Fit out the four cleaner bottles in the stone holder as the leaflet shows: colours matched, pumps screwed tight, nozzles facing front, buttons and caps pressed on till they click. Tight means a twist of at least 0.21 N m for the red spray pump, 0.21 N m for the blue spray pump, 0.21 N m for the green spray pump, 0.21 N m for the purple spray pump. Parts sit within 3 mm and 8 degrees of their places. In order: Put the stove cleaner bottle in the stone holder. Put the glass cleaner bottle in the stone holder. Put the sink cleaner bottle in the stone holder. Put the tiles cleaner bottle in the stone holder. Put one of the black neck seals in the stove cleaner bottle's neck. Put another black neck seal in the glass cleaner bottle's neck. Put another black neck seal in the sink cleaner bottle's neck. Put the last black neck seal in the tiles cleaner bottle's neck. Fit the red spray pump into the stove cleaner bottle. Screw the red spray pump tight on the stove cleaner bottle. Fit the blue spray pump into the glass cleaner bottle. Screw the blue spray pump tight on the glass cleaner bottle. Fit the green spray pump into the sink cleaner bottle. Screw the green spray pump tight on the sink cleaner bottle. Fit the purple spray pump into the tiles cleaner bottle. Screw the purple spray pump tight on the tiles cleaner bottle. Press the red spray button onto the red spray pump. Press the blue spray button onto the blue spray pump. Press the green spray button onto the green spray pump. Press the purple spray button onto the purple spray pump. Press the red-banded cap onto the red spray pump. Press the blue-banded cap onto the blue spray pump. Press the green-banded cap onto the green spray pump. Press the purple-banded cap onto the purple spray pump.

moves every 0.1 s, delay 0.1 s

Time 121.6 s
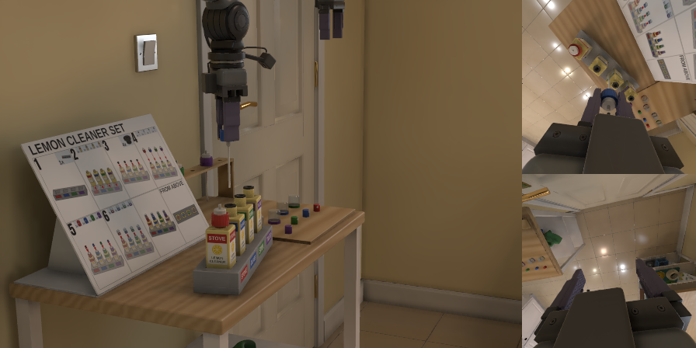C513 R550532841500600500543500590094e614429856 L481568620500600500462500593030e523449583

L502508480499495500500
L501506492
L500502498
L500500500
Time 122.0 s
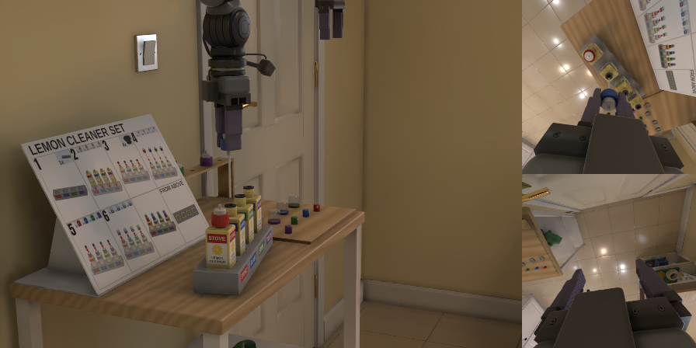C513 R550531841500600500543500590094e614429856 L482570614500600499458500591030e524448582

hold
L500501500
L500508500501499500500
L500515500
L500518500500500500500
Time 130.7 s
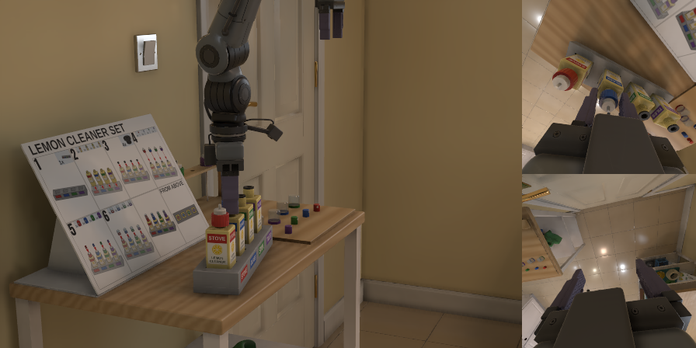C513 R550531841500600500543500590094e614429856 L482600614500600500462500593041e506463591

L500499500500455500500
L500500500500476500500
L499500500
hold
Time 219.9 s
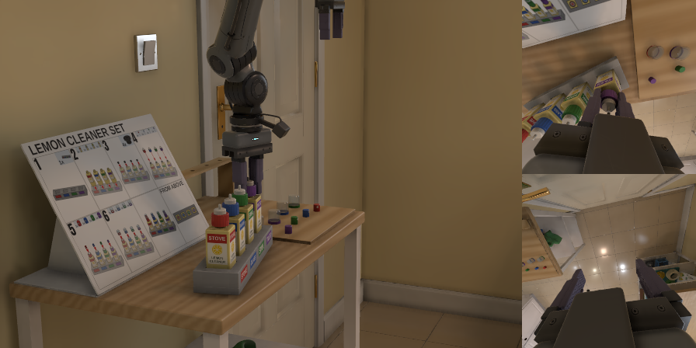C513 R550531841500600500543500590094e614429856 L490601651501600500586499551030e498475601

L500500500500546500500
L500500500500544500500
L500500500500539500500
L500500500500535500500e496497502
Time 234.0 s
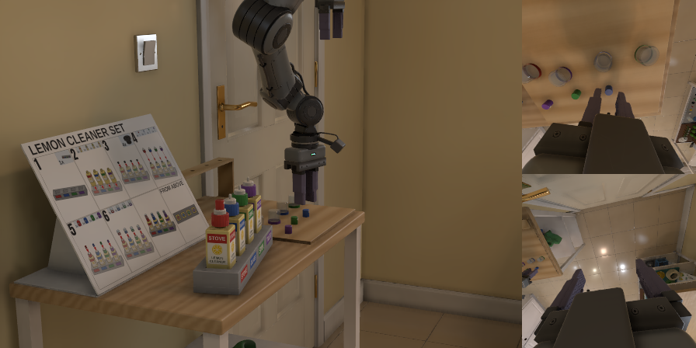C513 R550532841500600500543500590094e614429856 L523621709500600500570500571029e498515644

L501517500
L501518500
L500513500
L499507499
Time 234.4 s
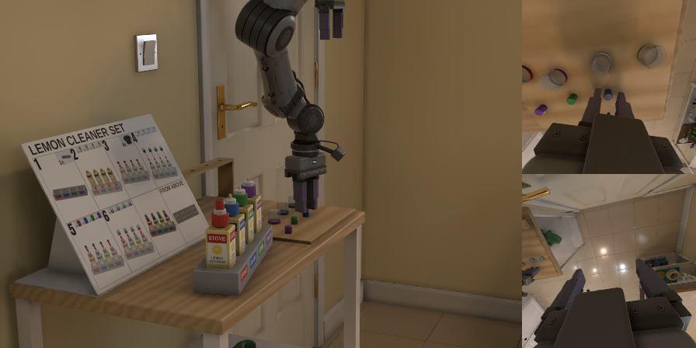C513 R550531841500600500543500590094e614429856 L523628709500600500570500571029e500517646

hold
hold
L500500501500501501471
hold
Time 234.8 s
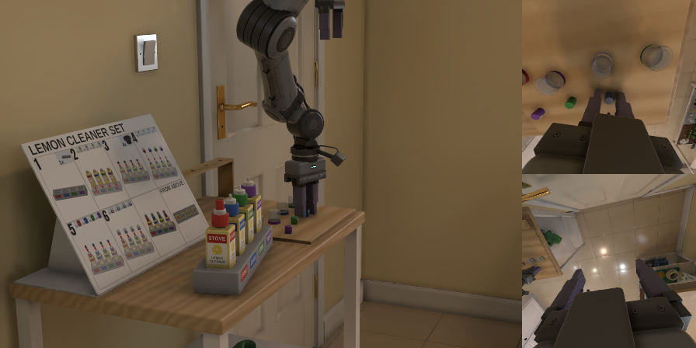C513 R550531841500600500543500590094e614429856 L523628708500600500571500571029e500517646

hold
hold
hold
hold
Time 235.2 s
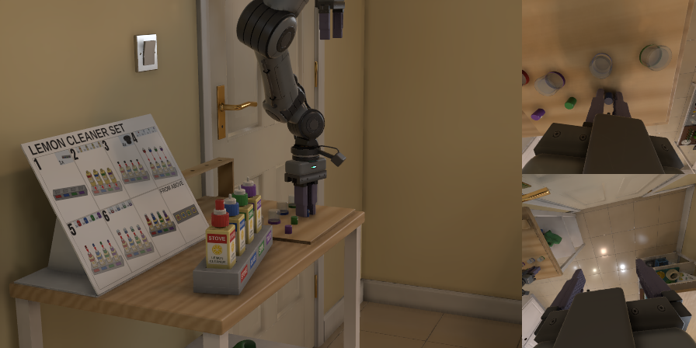C513 R550531841500600500543500590094e614429856 L523628709500600500571500570015e500517646

hold
hold
L499489498
L498477495500499499500
L494467486e490485479
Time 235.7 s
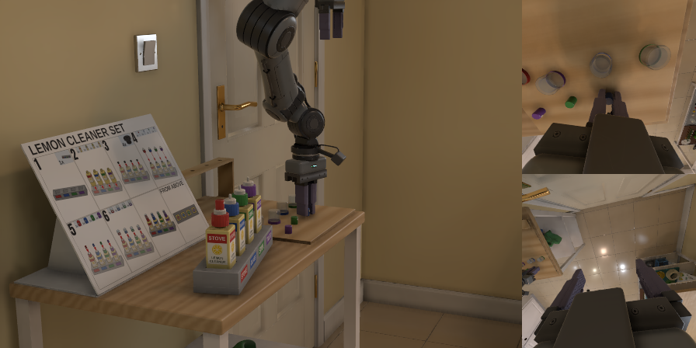C513 R550531841500600500543500590094e614429856 L523623708500600500571500571015e499515643

L491463478500498500500e488479472
L488463469500497500500
L486466463500497500500
L484470460500497500500
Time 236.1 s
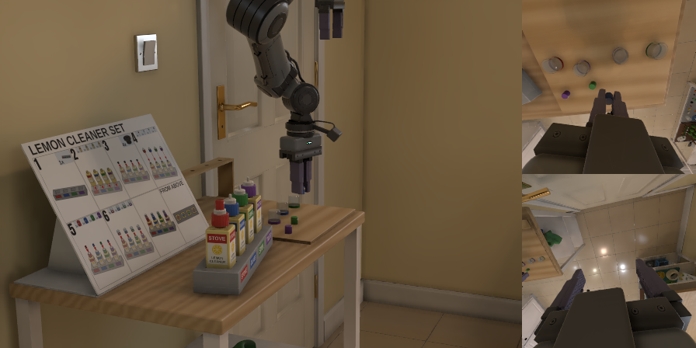C513 R550531841500600500543500590094e614429856 L518609698500600500568500573015e495505628

L483473458499497500500
L483476456499497500500
L482478455500497500500
L482479454500497500500
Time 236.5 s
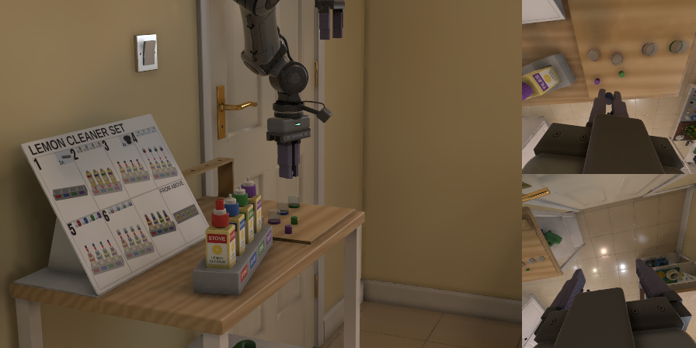C513 R550531841500600500543500590094e614429856 L510597679500600500565500576015e496489611

L482481454500497500500
L482482455500497500500
L482483454500497500500
L481483453500496500500
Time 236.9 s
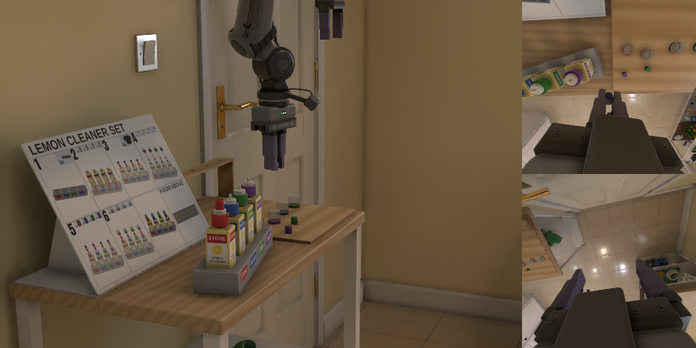C513 R550531841500600500543500590094e614429856 L502588659500600500562500579015e502471596

L481484453500496500500
L481486453500496500500
L481487453500497500500
L481490452500497500500
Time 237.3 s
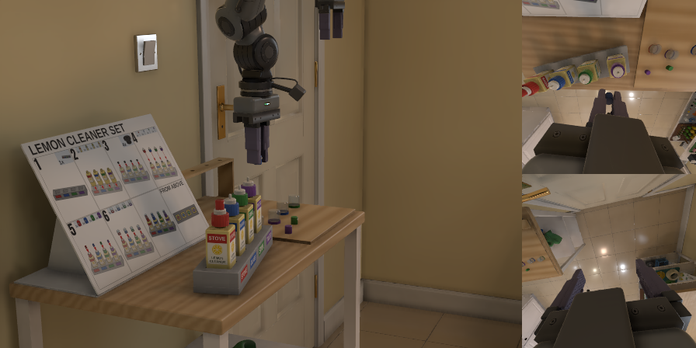C513 R550531841500600500543500590094e614429856 L493582638500600500557500582015e510455589

L480494453500496500500
L482503456500496500500
L485511462500497500500
L491516476
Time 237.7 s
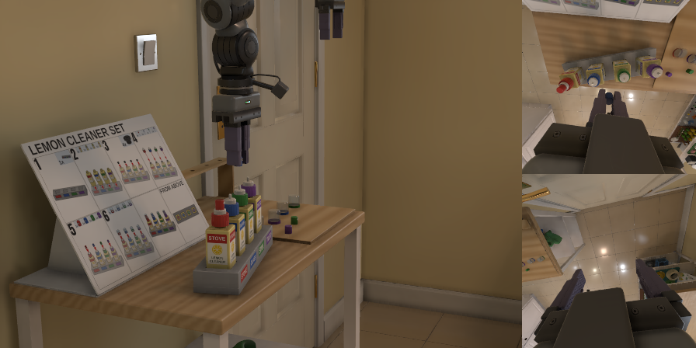C513 R550532841500600500543500590094e614429856 L483582617500600500552500585015e513450587

L496516489
L499511497
hold
hold
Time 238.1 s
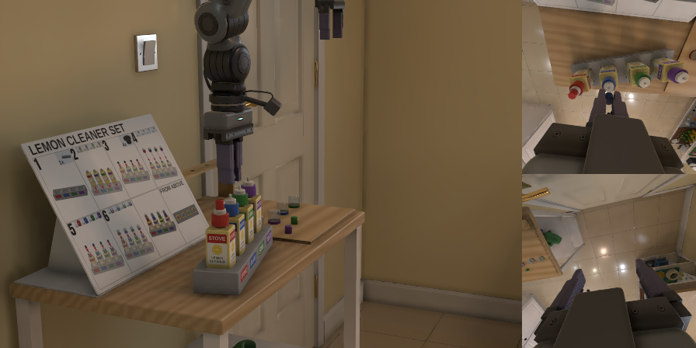C513 R550531841500600500543500590094e614429856 L482587614500600500552500585015e511453588

hold
L500506500
L499513500
L500513501
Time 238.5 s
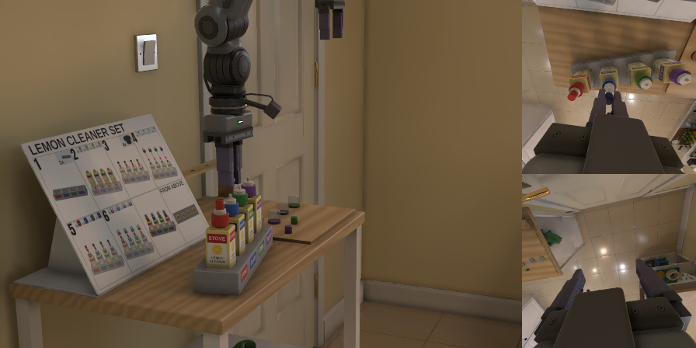C513 R550532841500600500543500590094e614429856 L482589614500600500552500586015e510455588

L500509500
L500507499
L500507500
L501507500
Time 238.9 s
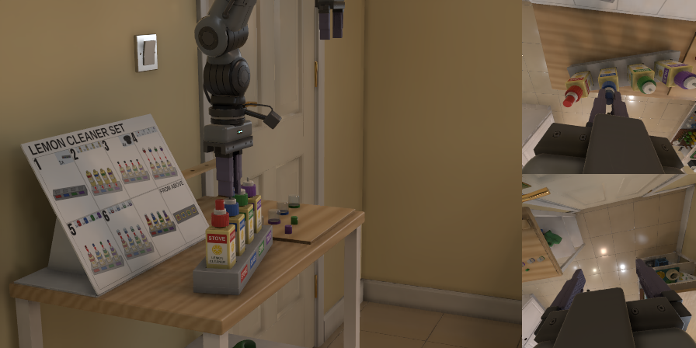C513 R550531841500600500543500590094e614428856 L482592614500600500552500586015e510458589

L501507500
L501506500
hold
L501502500
L501501500499500500511
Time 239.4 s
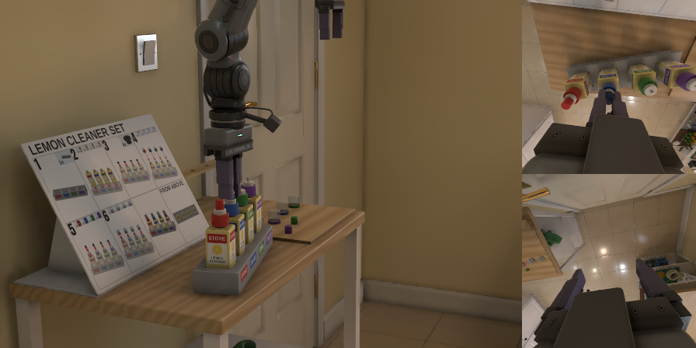C513 R550532841500600500543500590094e614429856 L482594614500600500552500586015e509458589

hold
hold
hold
hold
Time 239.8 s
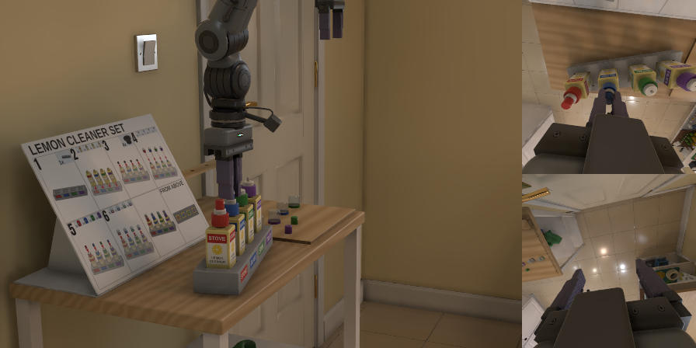C513 R550532841500600500543500590094e614429856 L482594614500600499552501586025e509459589

hold
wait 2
L500488500
L501477503
L504474513500501500500
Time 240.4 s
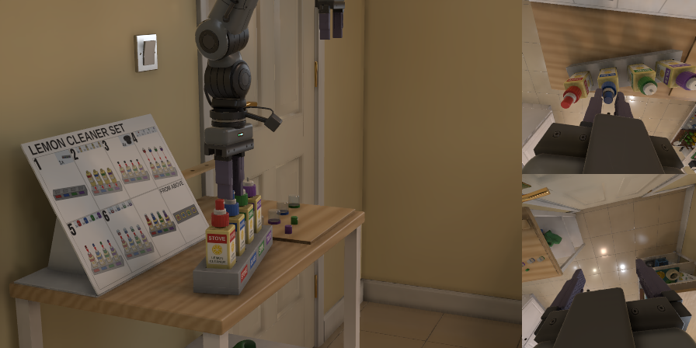C513 R550531841500600500543500590094e614429856 L482589615500600499552501586026e511455588

L510477527501502500503
L515485539501503500500
L518495545500504500500
L519503549500505500500
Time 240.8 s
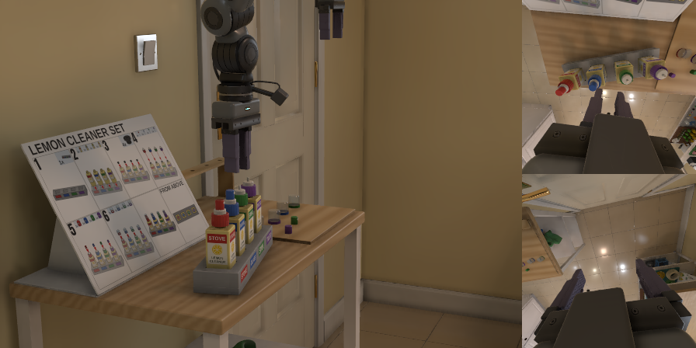C513 R550532841500600500543500590094e614429856 L487582627500600500555500584026e511454588

L519506548500505500500
L519508547500504499500
L519510548500504499500e481533517
L518512548500505500500e479534521
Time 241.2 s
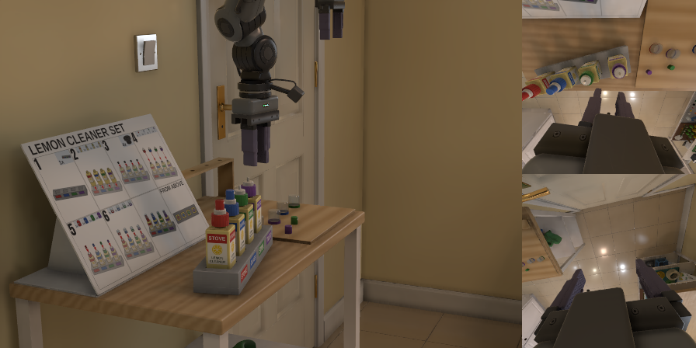C513 R550532841500600500543500590094e614429856 L496585648500600500560500580029e504467594

L518513547500505500500e480536525
L519516545500504500500e482538528
L518519545500504500500
L517522544500504500500
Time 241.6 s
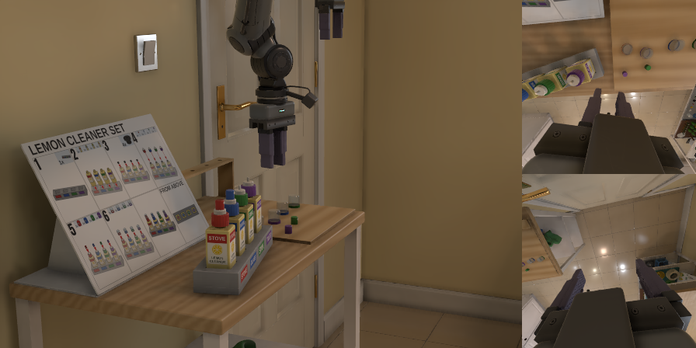C513 R550532841500600500543500590094e614429856 L505591669500600500566500575029e496483606

L517525542500504500500
L515530538500504500500
L513535533500503500500
L510539525500502500500
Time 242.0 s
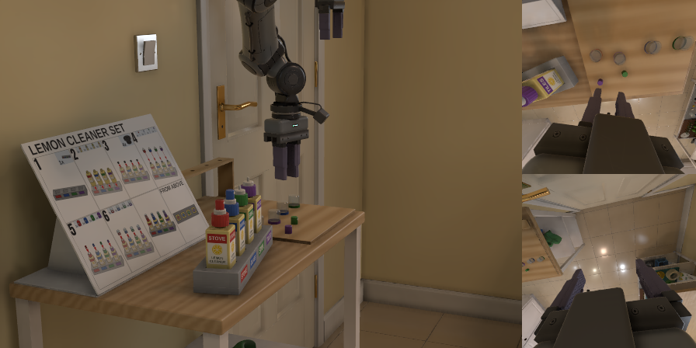C513 R550531841500600500543500590094e614429856 L512604686500600500570500571029e495500622

L507539517e504522524
L504531509501501500500e503513516
L501521504
L500510500
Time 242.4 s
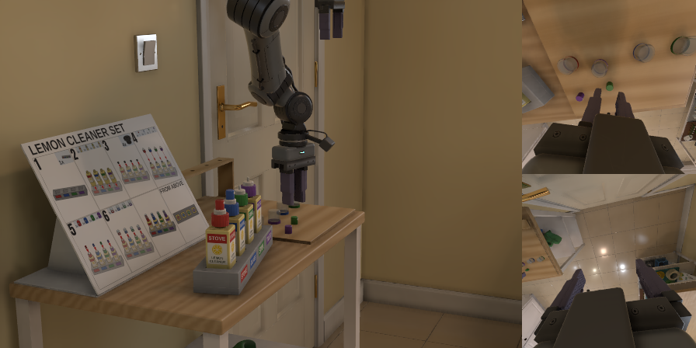C513 R550531841500600500543500590094e614428856 L515619693500600500572500570029e497507630

L500503499
hold
hold
L500508501
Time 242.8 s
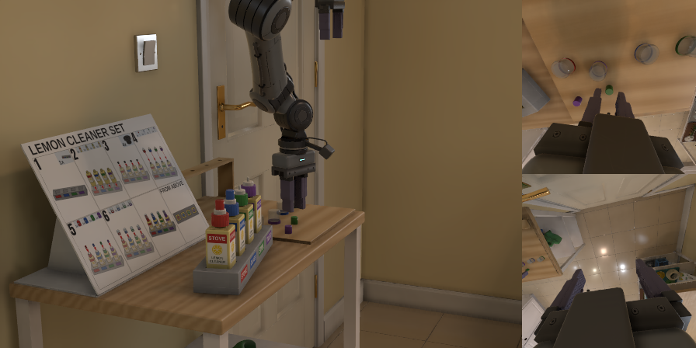C513 R550532841500600500543500590094e614428856 L515621692500600500572500570029e497508630

L500517501
L501518501
L500513500
L500507499
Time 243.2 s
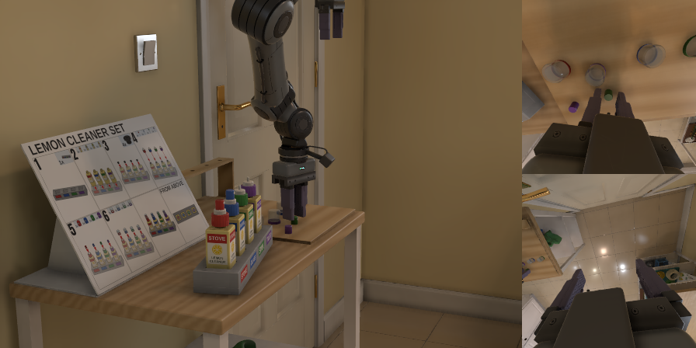C513 R550531841500600500543500590094e614428856 L515627693500600500572500570029e499511632

hold
L500500500
L500500500500500500471
hold
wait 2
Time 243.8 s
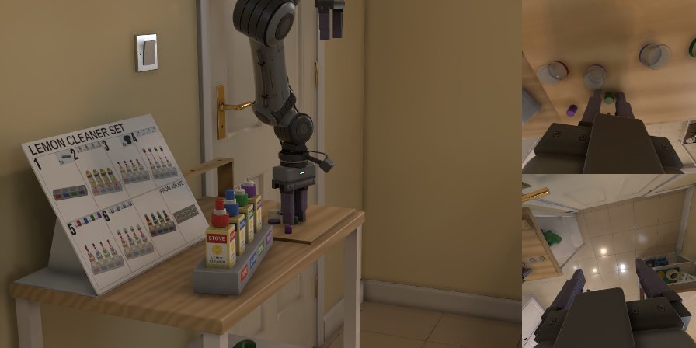C513 R550531841500600500543500590094e614428856 L515628693500600500572499570028e499511633

hold
hold
hold
hold
L499488499
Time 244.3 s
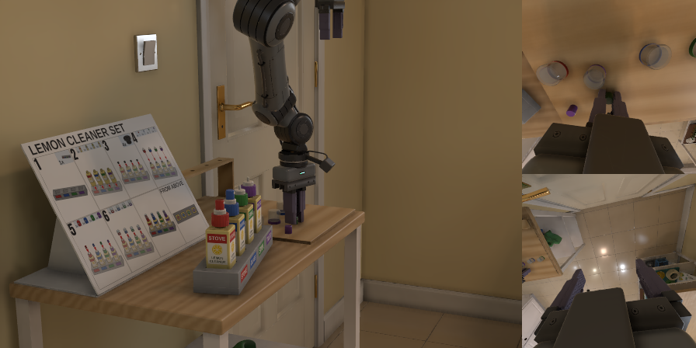C513 R550531841500600500543500590094e614428856 L515628693500600500572499570015e499511633

L498475498
L496464492500499500500e491482483
L494457486499498500500
L490455478499497500500
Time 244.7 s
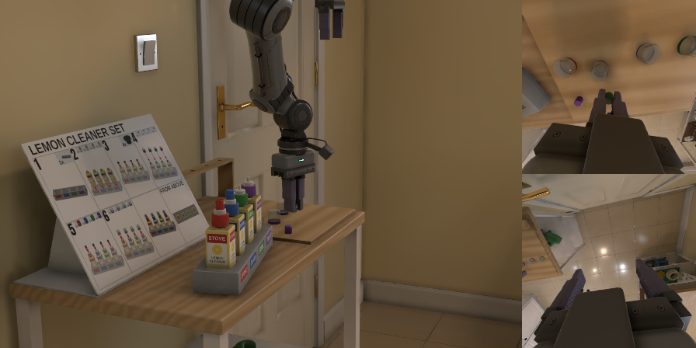C513 R550531841500600500543500590094e614429856 L514616690500600500571500570015e496503625

L487458472500497500500
L484463466500496500500
L483468462500495499500
L481472458500495499500
